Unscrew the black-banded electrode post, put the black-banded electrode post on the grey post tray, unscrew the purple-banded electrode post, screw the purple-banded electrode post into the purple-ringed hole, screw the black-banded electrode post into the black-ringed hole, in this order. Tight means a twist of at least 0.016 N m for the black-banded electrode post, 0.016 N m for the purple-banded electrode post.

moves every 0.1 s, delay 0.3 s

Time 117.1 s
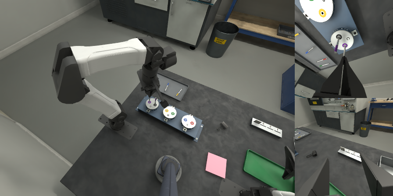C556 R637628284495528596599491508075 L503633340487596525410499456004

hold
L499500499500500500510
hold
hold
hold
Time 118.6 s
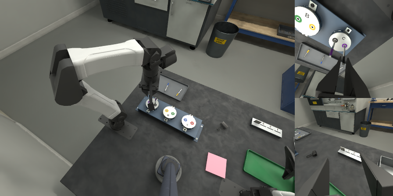C556 R637628284495528596599491508075 L503633341508596526407498538014

L503500499499564501500
L503500499499564501500
L503499498500564501500
L502499497500564501500
L501500497499564501500
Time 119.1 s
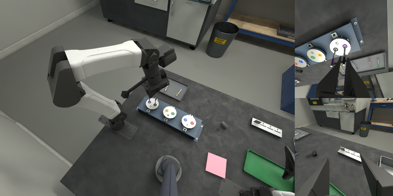C556 R637628284495528596599491508075 L504633341525597506486497599014

L500500497499564501500
L500500497499564501500
L499500497499564501500
L498500498499561501496
L498500498499541500500
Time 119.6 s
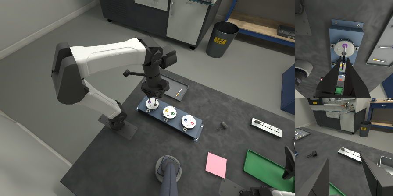C556 R637628284495528596599491508075 L505633340516597483578498562014

L499500499499519500496
hold
hold
L500499500500500500497
hold
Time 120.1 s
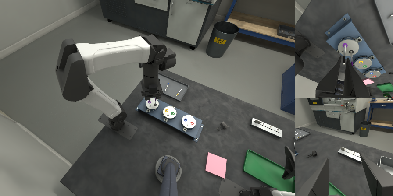C556 R637628284495528596599491508075 L504633339503597475600499510010

L500500501500501500497
hold
hold
L500499500501496500500
L501500501501476500500
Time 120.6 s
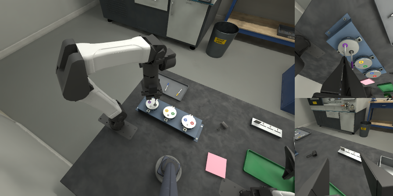C556 R637628284495528596599491508075 L504633339503597475600499509004

L502500502501454499504
L502500502501440499500
L501500503501436499500
L501500502500437499500
L500500502500437499500
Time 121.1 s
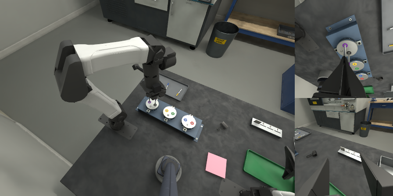C556 R637628284495528596599491508075 L505633339515597481584498555004

L500500502500437499500
L499500501500436499500
L499500501500435498500
L498500501500436498500
L498500500500436499500
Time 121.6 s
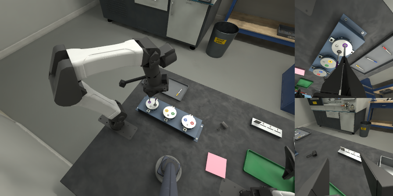C556 R637628284495528596599491508075 L505633340525597504495497600004

L498500500500437499500
L497500499500436499500
L497500499500437499500
L497500498500437499500
L497500498500437499500
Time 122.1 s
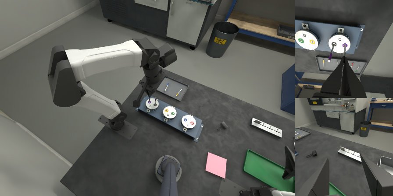C556 R637628284495528596599491508075 L504633341510596526411497545004

L497500498500437499500
L498500497500442499500
L498500498500460500500
L499500499500481500500
hold
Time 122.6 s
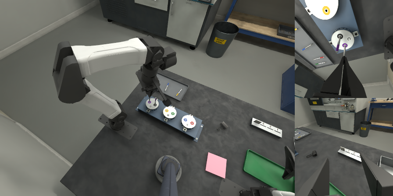C556 R637628284495528596599491508075 L503633340485596523415500448004

hold
L499500499500499500510
hold
hold
L500500500
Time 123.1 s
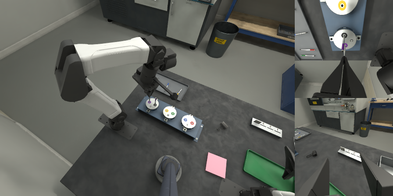C556 R637628284495528596599491508075 L503633340482596521424500435008

L500500500500504501500
L500500501500524501500
L501500502500546501500
L502500503500558501500
L502500503500563501500
L503500502499564501500
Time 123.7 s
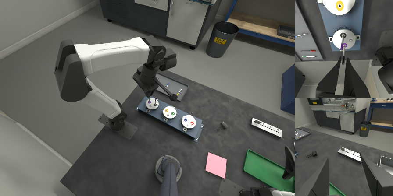C556 R637628284495528596599491508075 L503633340485596524414499449014

L503500501499564501500
L504500500500563501500
L503500500500563500500
L503500500499563501500
L503500499499564501500
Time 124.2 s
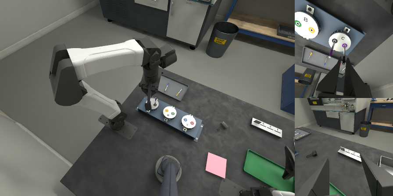C556 R637628284495528596599491508075 L504633341510596525412497547014

L503500498499564501500
L502499498499564500500
L501500498499564500500
L501500497499564501500
L500500496499563501500
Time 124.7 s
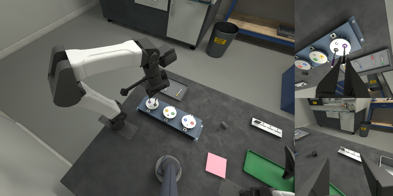C556 R637628284495528596599491508075 L505633341525597504496497600014

L499500497499563501500
L499500497499564501500
L499500497500559501496
L499499498499541500500
L499499500500518500497
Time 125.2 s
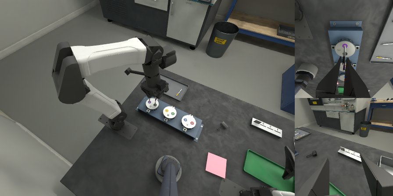C556 R637628284495528596599491508075 L505633340511597479590499544014

L500500500500505500497
hold
L500500501500501500497
hold
hold
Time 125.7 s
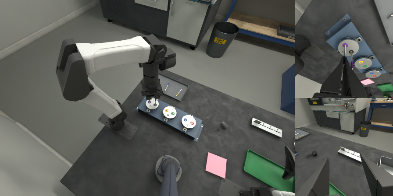C556 R637628284495528596599491508075 L504633339503597476600499510005

L500500500500496500504
L501500501501476500500
L502500501501454499500
L502500502501440499500
L501500502500436499500
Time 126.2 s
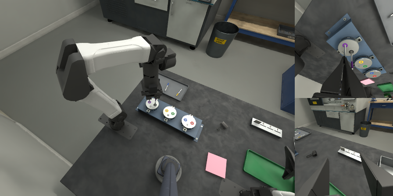C556 R637628284495528596599491508075 L504633339504597476599499513004

L501500502500436499500
L501500501500437499500
L500500501500437499500
L500500501500436498500
L499500501500436498500
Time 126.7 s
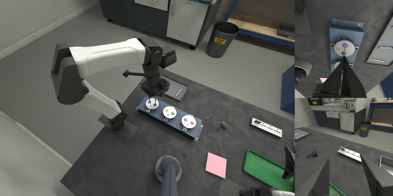C556 R637628284495528596599491508075 L505633340524597493536497593004

L499500501500436498500
L498500500500437499500
L498501500500436499500
L497501499500436499500
L497500499500437499500
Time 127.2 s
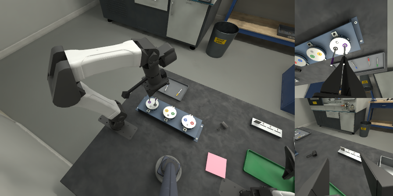C556 R637628284495528596599491508075 L504633341519596519437497578004

L497500499500437499500
L497500498501437499500
L497500497501438499500
L498500498500441499500
L498500498500460500500
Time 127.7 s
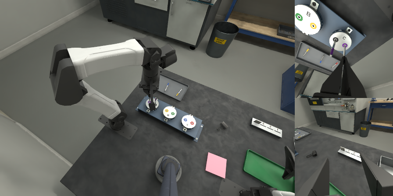C556 R637628284495528596599491508075 L503633341497596528400499495004

L499500499500481500500
L499500499
hold
L499500499500500500510
hold
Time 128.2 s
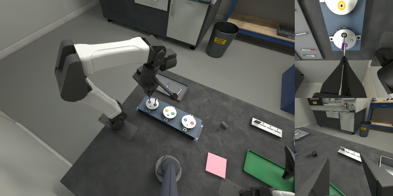C556 R637628284495528596599491508075 L503633340482596521424500435004

hold
hold
L500500500499503501500
L501500501499523501500
L501500502500546501500
